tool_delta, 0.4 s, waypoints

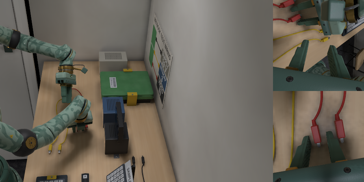R -181 1046 966, -11 95 29, 94 1 34, 30. L -235 918 1015, 10 72 -69, -28 -64 -71, 37. Base. Camera 1064, 5 64 77, 100 -8 0

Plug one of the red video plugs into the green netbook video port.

R500500500500500500470 L500500500 B500500500
